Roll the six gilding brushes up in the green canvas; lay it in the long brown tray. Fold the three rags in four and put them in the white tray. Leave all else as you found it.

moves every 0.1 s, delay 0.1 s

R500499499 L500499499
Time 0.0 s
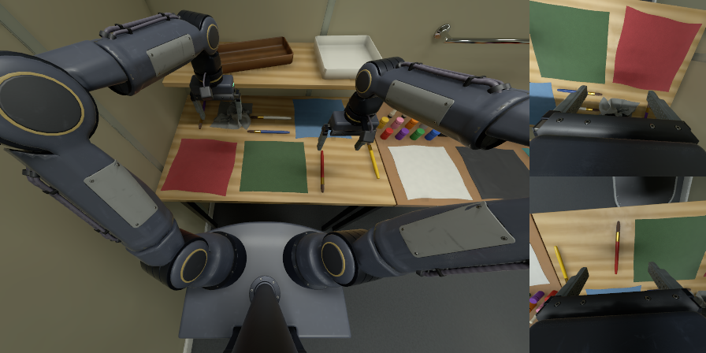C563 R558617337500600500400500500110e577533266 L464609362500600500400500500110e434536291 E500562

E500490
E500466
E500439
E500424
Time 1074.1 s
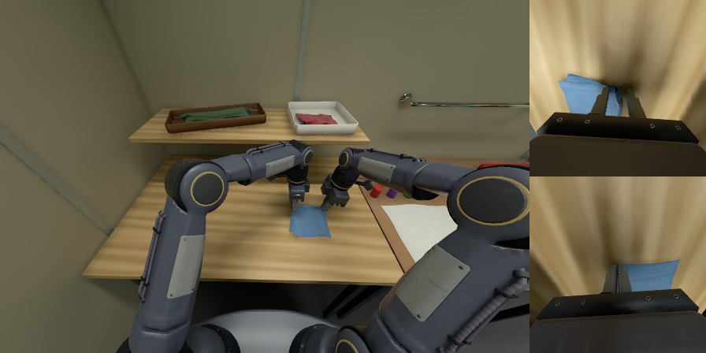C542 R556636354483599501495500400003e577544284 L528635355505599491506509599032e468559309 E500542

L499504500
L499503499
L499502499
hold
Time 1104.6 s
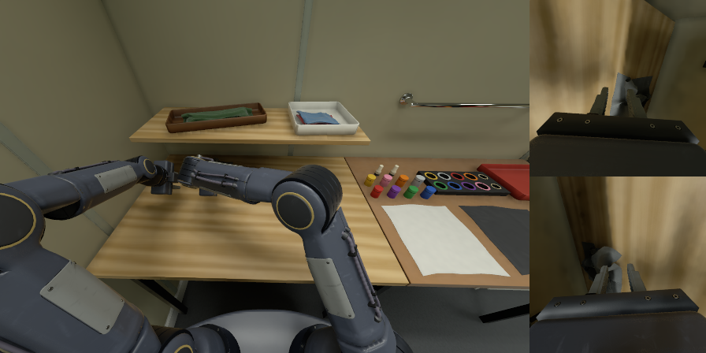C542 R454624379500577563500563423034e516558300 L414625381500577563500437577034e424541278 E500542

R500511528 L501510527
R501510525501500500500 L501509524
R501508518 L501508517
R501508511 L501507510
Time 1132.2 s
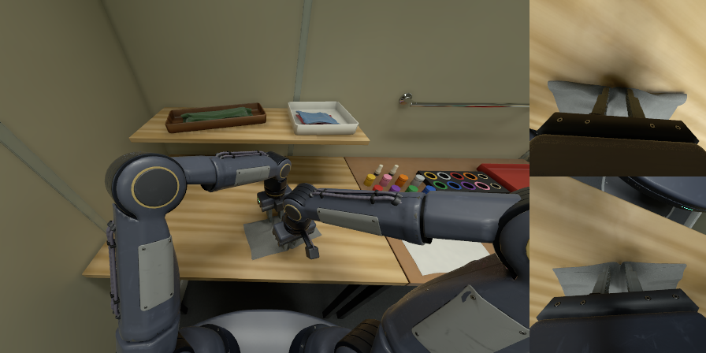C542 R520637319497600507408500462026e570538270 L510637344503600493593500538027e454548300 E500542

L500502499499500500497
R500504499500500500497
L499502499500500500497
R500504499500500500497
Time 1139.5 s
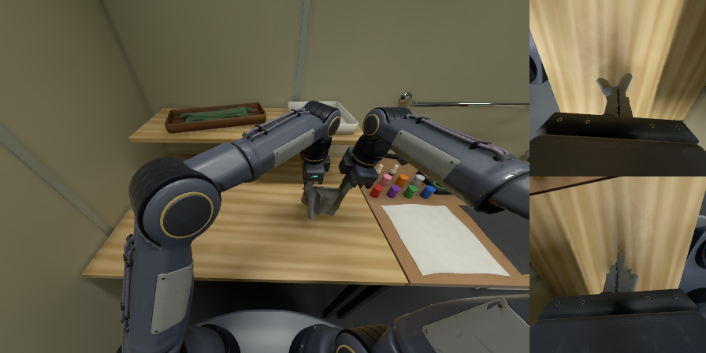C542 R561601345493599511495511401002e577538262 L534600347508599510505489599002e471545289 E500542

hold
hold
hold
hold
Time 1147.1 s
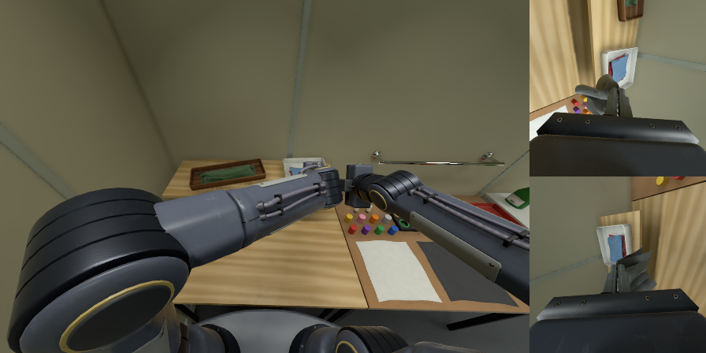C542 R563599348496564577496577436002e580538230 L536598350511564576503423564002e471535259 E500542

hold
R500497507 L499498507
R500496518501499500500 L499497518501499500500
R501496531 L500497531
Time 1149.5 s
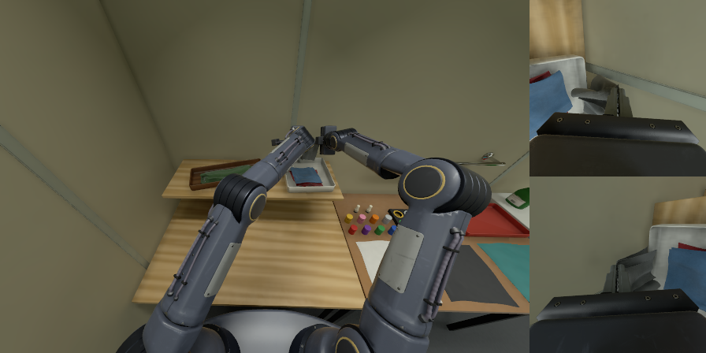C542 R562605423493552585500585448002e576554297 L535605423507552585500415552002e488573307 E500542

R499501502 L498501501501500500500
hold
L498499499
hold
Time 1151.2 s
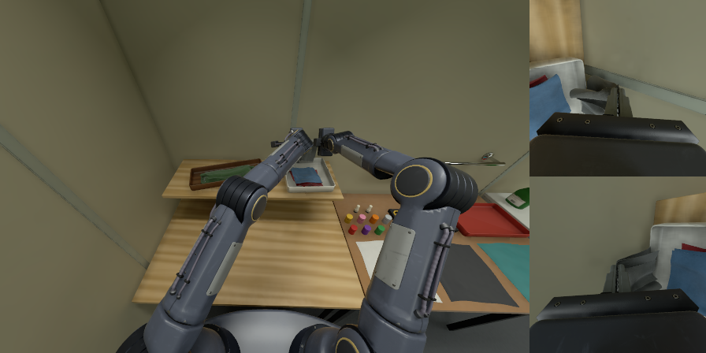C542 R561609425493551586500586449002e575556300 L534609425507551586500414551002e489574308 E500542

R496511500501500500500 L495510500501500499500
R497510499 L496510499
R498510498 L497510498
R499509497 L498510497
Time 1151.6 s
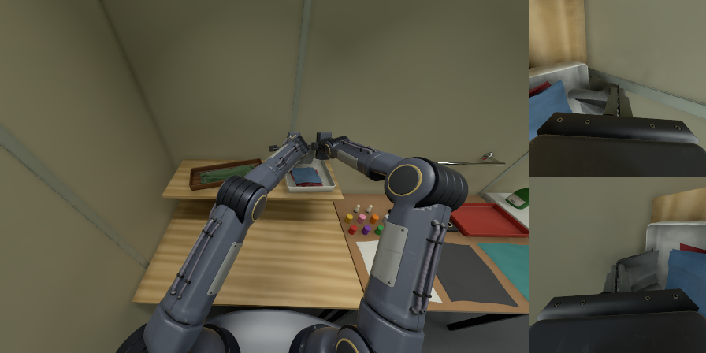C542 R560614426493550586500586450002e574557301 L533614426507550586500413550002e489574308 E500542

R499508495 L498508495
R500506491 L499506491
R501505487499500500500 L500504487499500500500
R501503485498500500500 L501503484498499500500
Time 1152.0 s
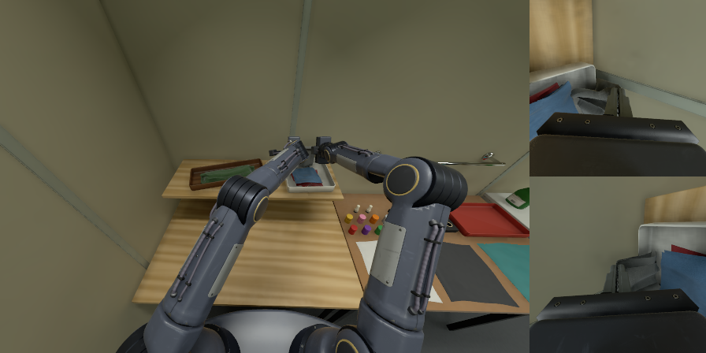C542 R561617422492550586500586449002e573556300 L534617423507550586499414550002e490572305 E500542

R501503485497500499500 L500503484497499500500
R502502485496500499500 L501502485497500500500
R502501486496500500500 L501502486496500500500
R502500488497500500500 L502501488497500500500
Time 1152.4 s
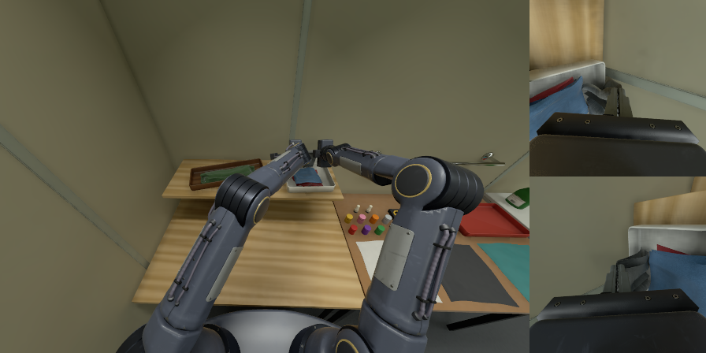C542 R562618417493555583500584445002e575553297 L535618417507554584499416555002e490568303 E500542

R502500490498500500500 L501500490497500500500
R501499493 L500499492
R500500495499500500500 L500499495499500500500
R500499497
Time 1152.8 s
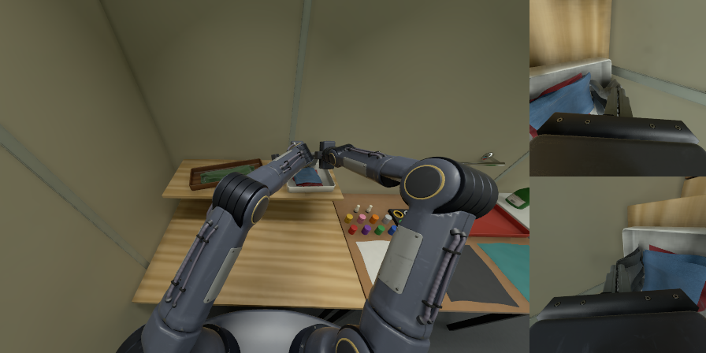C542 R563619414492557582500582443002e576552295 L536618414507557582500418557002e489567302 E500542

hold
L498499498
hold
hold
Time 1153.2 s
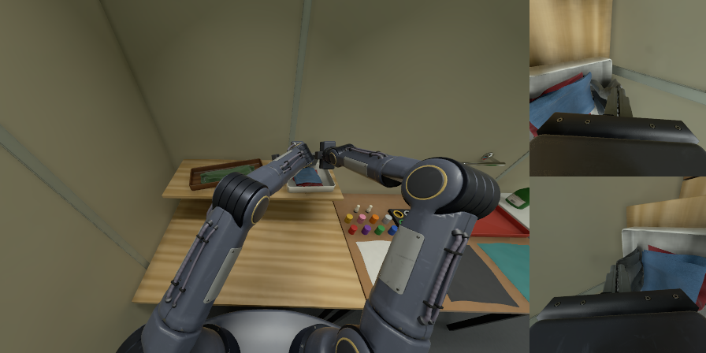C542 R563619414492557582500582443002e577552295 L536619414507557582500418557002e489567301 E500542

hold
R500500496499500499500 L499500496499500500500
R500502493497500499500 L500502493497500500500
R501503489495501500500 L501504489495500500500
R502505487493501500500 L501505487493500500500
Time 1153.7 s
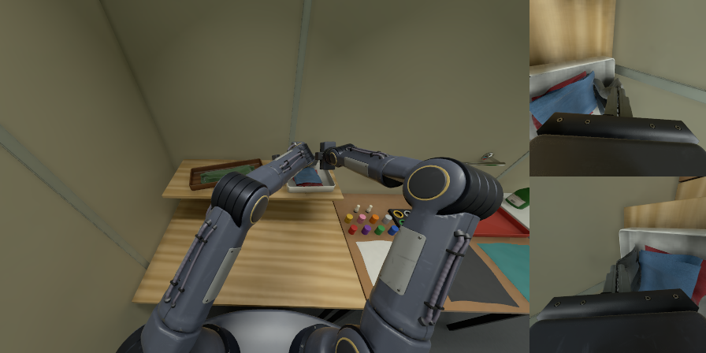C542 R563620411493560579500580439002e577552294 L536620411507560579500420561002e489566301 E500542

R502507485492500500500 L501506485493500500500
R502509484492499500500 L501508484492500500500
R501509484492500500500 L501510484492500500500
R501510485492500499500 L501510485492500500500
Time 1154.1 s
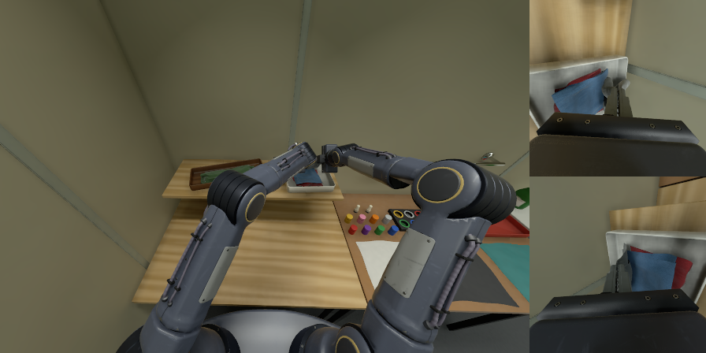C542 R564624405492569572500572430002e580551292 L537624405507569572500428569002e487565302 E500542

R501510486492500499500 L500510486492499500500
R501510486492500500500 L500510486492499500500
R501509487493500500500 L500510487493500500500
R500508488494500500500 L500509488493500500500
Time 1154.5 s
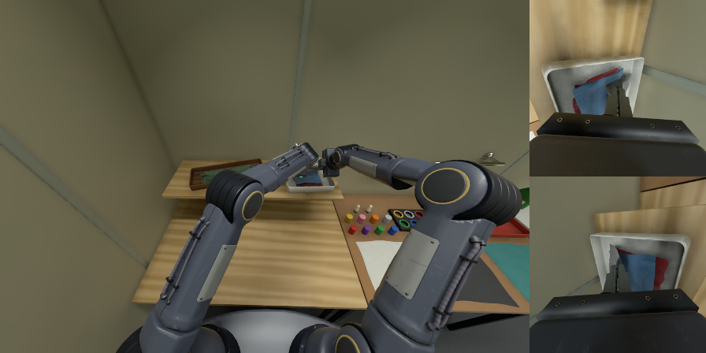C542 R565628400493577563501564423002e581551291 L538628400507577564500436577002e486565302 E500542

R500507489494500500500 L500507489494500500500
R500506490494500500500 L499506490494500500500
R500505492495500500500 L499504491495500500500
R500503494496500499500 L499503494496500500500
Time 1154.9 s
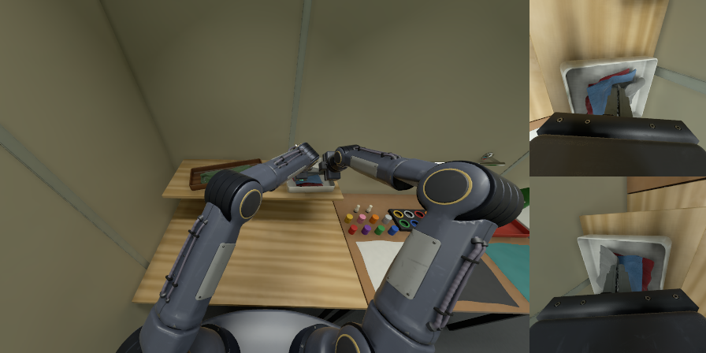C542 R565631396492582557501557418002e581552291 L538631396507582557500443582002e485566304 E500542

R500501496 L499502496
R499500497498500500500 L499502497498500500500
R499500497 L499500497
hold
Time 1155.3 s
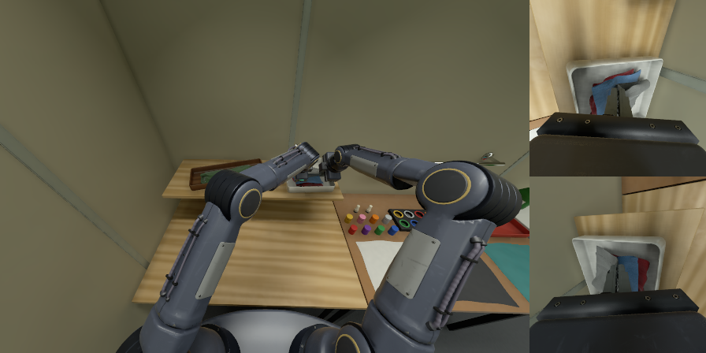C542 R566632395492584554501554416002e581552292 L539632395507584554500446584002e485567304 E500542

hold
L498499499
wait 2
L498499499
R498499499 L497498499
hold
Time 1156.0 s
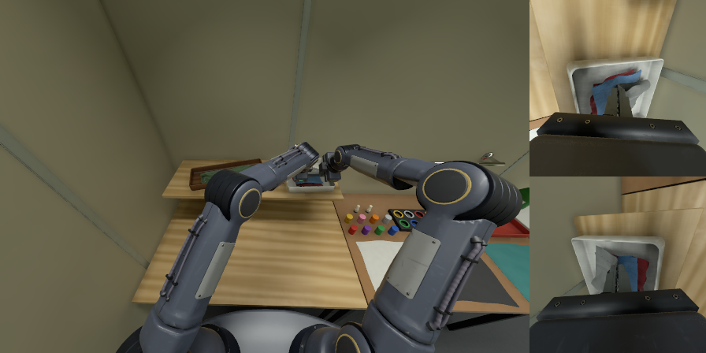C542 R565632395492584554501554416002e581552292 L538632395507584554500445584002e485566304 E500542

hold
hold
R500500497 L499501497
R500501496 L499502496
R500503495499500499500 L499503495499500500500
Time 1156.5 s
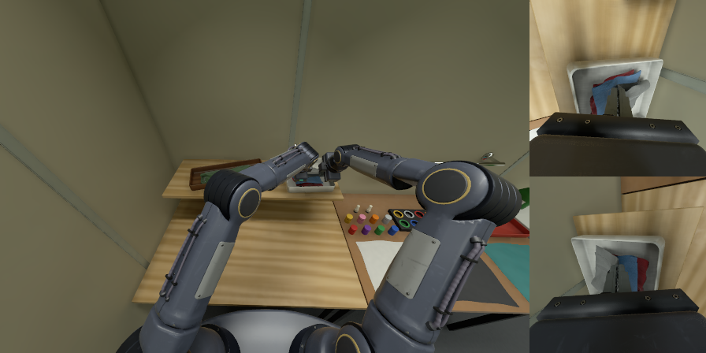C542 R565633395492584554501554416002e581552291 L538633395507584554500446584002e485566304 E500542

R499505495498500499500 L498505494498500500500
R499506495497501500500 L498506494497500500500
R499506495 L498506495
R499505495499500500500 L498506496
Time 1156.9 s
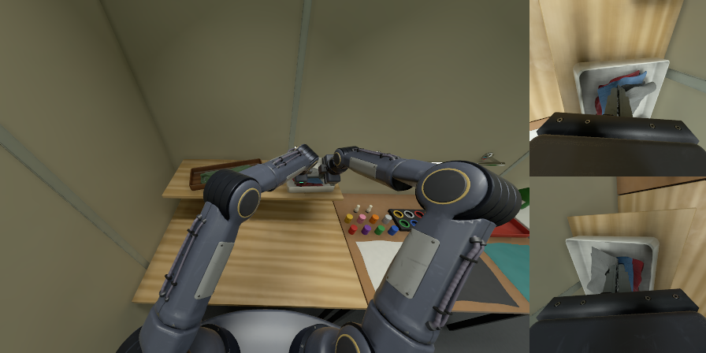C542 R565635393493585552500552414002e581552292 L538635393507585552500448585002e485566304 E500542

R500504496 L499505496499500500500
R500503497499500500500 L499503497
R499503498 L498503498499499500500
R499502498499500499500 L498502498
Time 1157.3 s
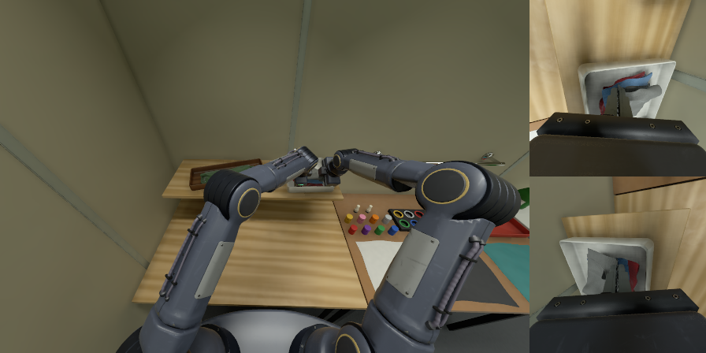C542 R565637392492586551500551414002e581553292 L538637392507586551500449586002e485566304 E500542

hold
hold
hold
R499499499500500500522 L499499499500500500522
hold
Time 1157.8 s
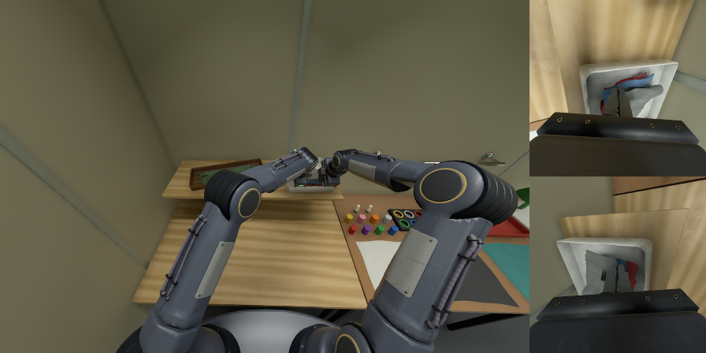C542 R565638392493586550501550413002e581553292 L538638392507586551500449586002e485567304 E500542

hold
hold
hold
hold
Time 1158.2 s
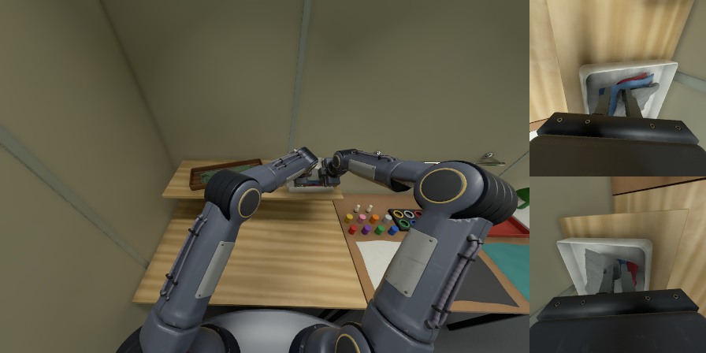C542 R565638392493586550501550413024e581553292 L538638392506586550499449586024e485567304 E500542

R499499499
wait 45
R499498498 L498498498499500500500
R499496497499500500500 L498497497
R499493495498500500500 L499493496499500499500
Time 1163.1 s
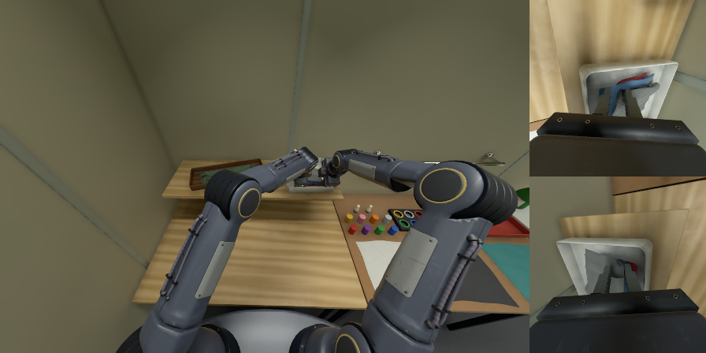C542 R565638392493586550501550413024e581552292 L538637392506587550500450587024e485567304 E500542

R499489494498500500500 L500490494498500499500
R499486493498500500500 L499486492497500500500
R498484493498500500500 L499484492
R498481492497500500500 L499481491497500500500
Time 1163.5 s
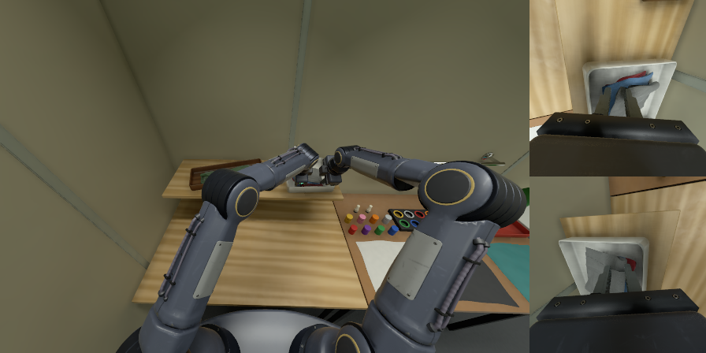C542 R565633389493588547501547412024e581551290 L538633389507588547499453588024e483565303 E500542

R499478490496500500500 L498479490496500500500
R500477490495500500500 L497477490495500500500
R501476490495500500500 L497476490495500500500
R501478491496500500500 L497478491496500500500
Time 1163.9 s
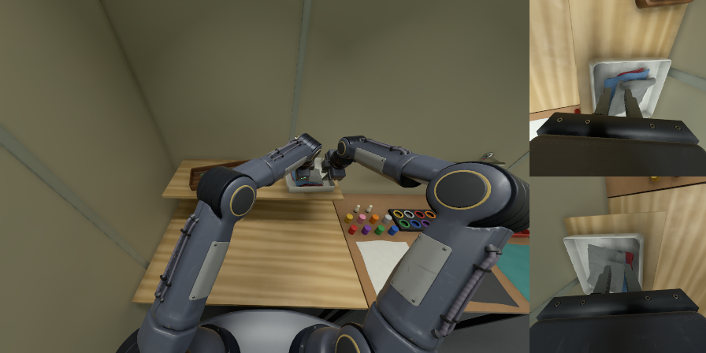C542 R566624386493591541500542409024e581548286 L538624386507591542499458591024e482562302 E500542

R500482492497500499500 L497482492497500500500
R500487494 L498487494
R500491496499500500500 L498491496499500500500
R499495498
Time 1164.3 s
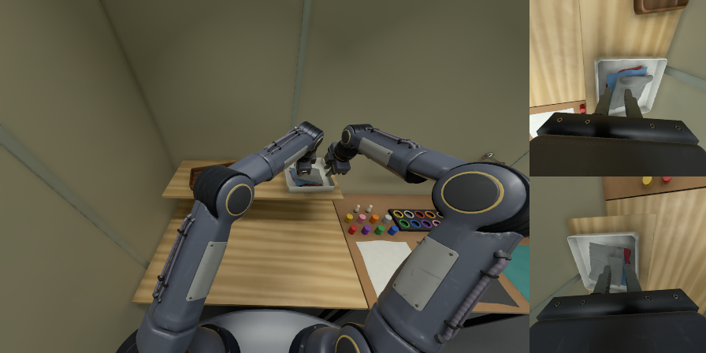C542 R566617383493592538501538408024e581547284 L537618383507592538499462592024e481561302 E500542

hold
hold
hold
R500498493499500500540 L496497492499500500540
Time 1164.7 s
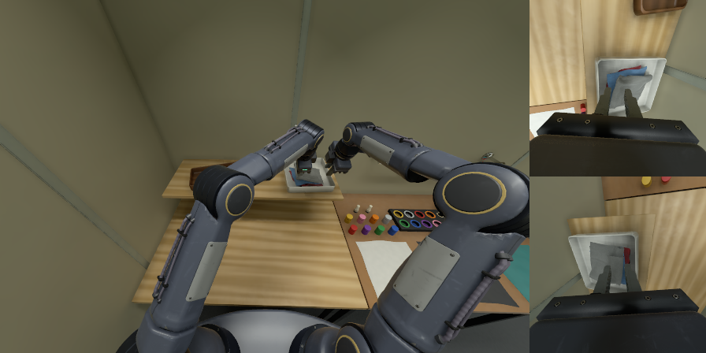C542 R566617383493592537501538407024e581547284 L537617383507592538499462593024e481561302 E500542

R500497488498500499540 L494496484498500500540
R500495480498500499540 L490495474497500500540
R500494475497501499540 L486495468495500501540
R500495471496501499540 L483495464495499501540
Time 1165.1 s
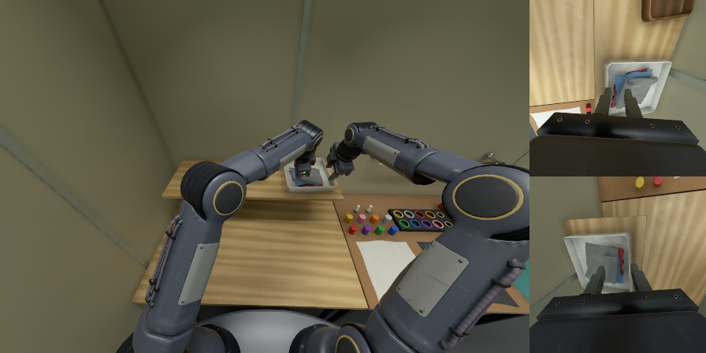C542 R567615376494594534500534406060e581544279 L533615374506594533500467594037e476554297 E500542

R500496470496500499540 L481496463494499501540
R500497469495500499535 L479497463494500502540
R500498469495500499500 L478498465494500502540
R499499469496500499500 L476500466495500501535
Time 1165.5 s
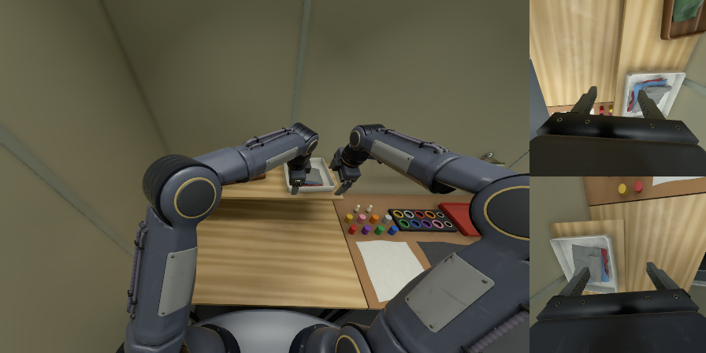C542 R567614363495596528501528404110e581541271 L526614359504597526500474597089e467546290 E500542

R499499468496501499500 L474501466495500501500
R498499468495501499500 L472503467495500501500
R499501469495500499500 L471505468495500500500
R499504468494500499500 L469506468495500500500
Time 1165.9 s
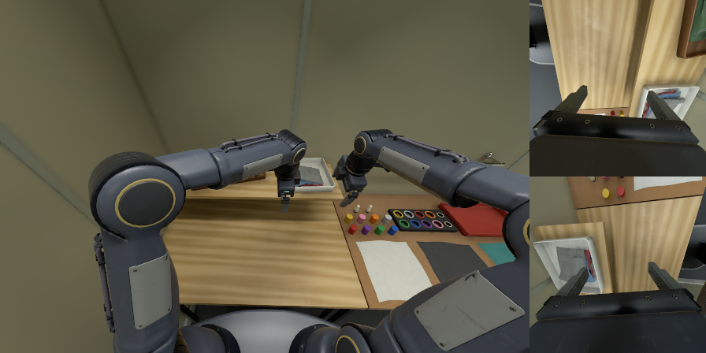C542 R567615350497598522500522402110e581539262 L514616345503598519500481598110e456540282 E500542

R498506467495500499500 L469507468496500501500
R497508468495500499500 L467509469496500501500
R497510468495500499500 L465510470495499501500
R497513467494500499500 L463512470495499501500
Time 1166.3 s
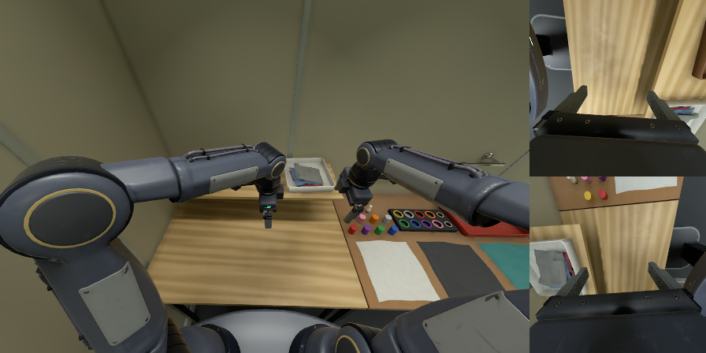C542 R567618339498599515500515401110e581537256 L502619334502599514500486599110e448537276 E500542

R497515467495500499500 L462514470495500501500
R497516467495500500500 L461515471495500501500
R496518467495500500500 L458517472496500501500
R496518469495500499500 L459517474496500500500
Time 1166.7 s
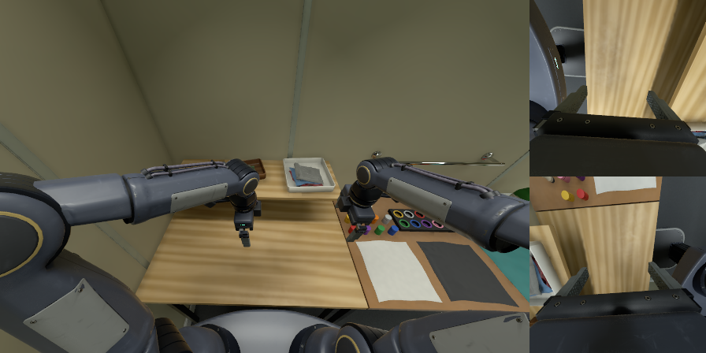C542 R565626323499600507501507400110e581537248 L483627320501600506500494600110e435535264 E500542

R497518471495500499500 L462516477496500500500
R497515476496500499500 L468514481497500501500
R497512481497500500500 L474512485497500501500
R498508486498500500500 L481508489
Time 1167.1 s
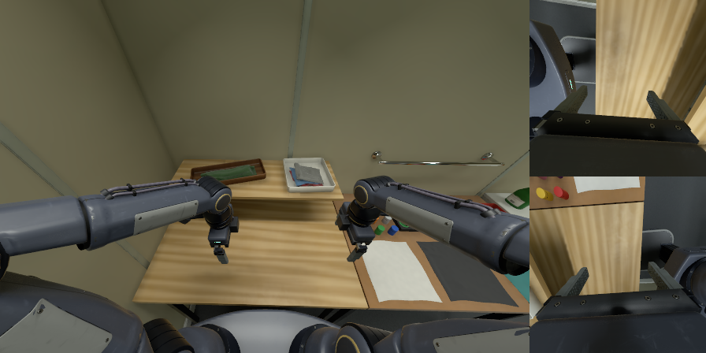C542 R564633313500600501501501400110e581536245 L469633312501600501500499600110e428535257 E500542

R499505491 L489505493
R500502495 L495502496
hold
R500500499
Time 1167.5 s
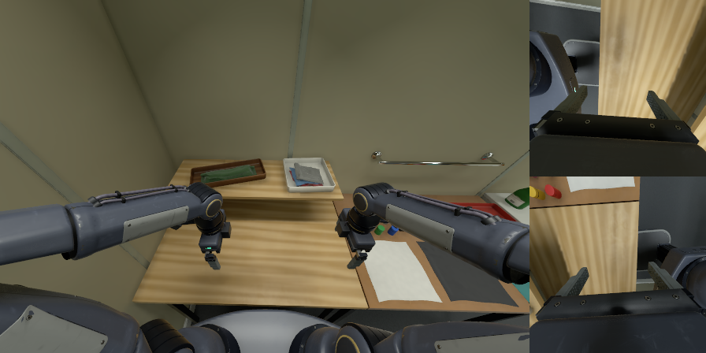C542 R564634311500600500501500400110e580536245 L466635310500600501499499600110e427535256 E500542

hold
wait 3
L501500500
hold
hold
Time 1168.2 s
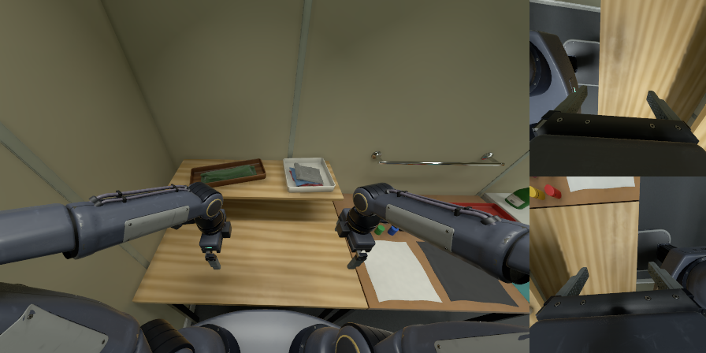C542 R564634311500600500501500400110e580536245 L467635311500600501499499600110e427535256 E500542

hold
hold
hold
hold
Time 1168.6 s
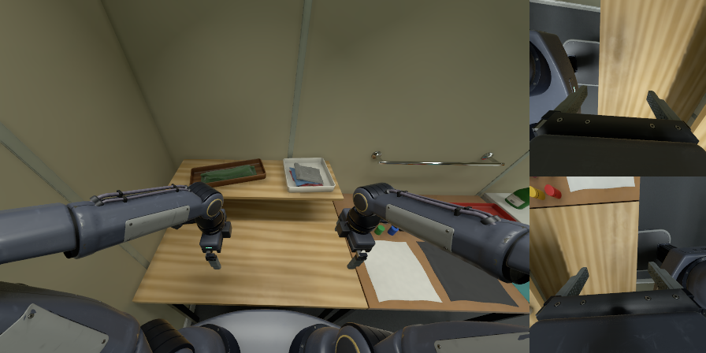C542 R564634311500600500501500400110e580536245 L467635311500600501499499600110e427535256 E500542

hold
hold
hold
hold
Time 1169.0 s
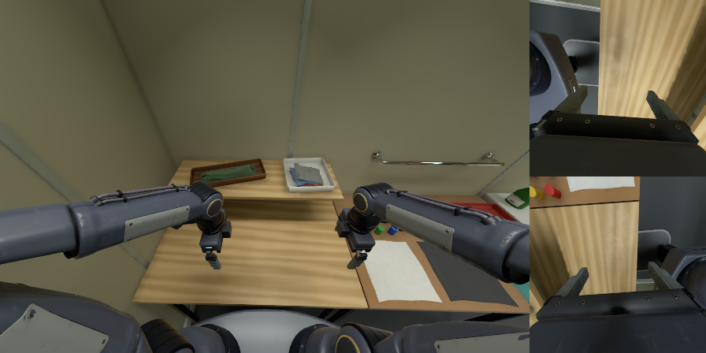C542 R564634311500600500501500400110e580536245 L467635311500600501499499600110e427535256 E500542

done
